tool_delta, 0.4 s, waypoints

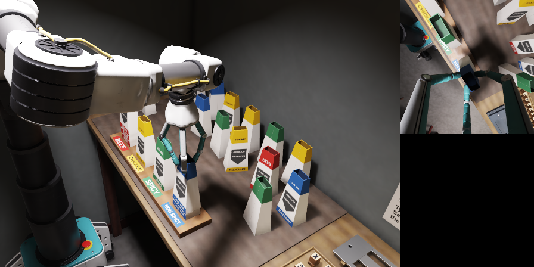R -23 610 715, 4 100 0, 89 -4 -46, 33, tips 0 -22 198, 23 13 200, -19 9 199. Base. Camera 1616, 2 58 82, 100 -3 0

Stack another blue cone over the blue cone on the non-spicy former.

R500500501500500500503t500498500i501501500m498501500 B500500500
